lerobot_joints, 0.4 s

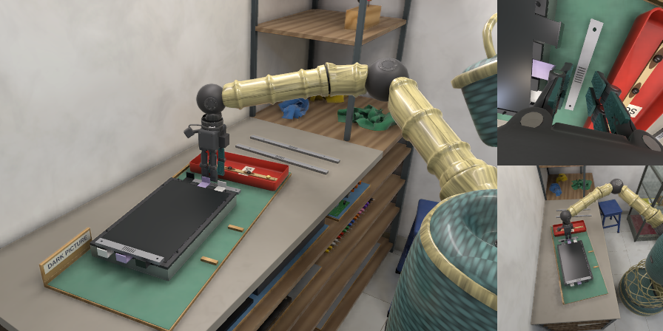R joints 118 37 57 82 -65 -79 24, 864 -253 64, 0 1 -100, 22 -98 -1, 34. Torso joints 433. Camera 29 712 741, 52 -72 -46, -80 -59 1
{"j1.pos": 118.4, "j2.pos": 36.9, "j3.pos": 57.0, "j4.pos": 82.1, "j5.pos": -64.9, "j6.pos": -79.1, "j7.pos": 23.7, "grip.pos": 30, "t1.pos": 432.9}

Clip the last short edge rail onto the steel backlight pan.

{"j1.pos": 117.7, "j2.pos": 36.8, "j3.pos": 56.3, "j4.pos": 82.5, "j5.pos": -65.2, "j6.pos": -77.8, "j7.pos": 23.9, "grip.pos": 30, "t1.pos": 432.9}
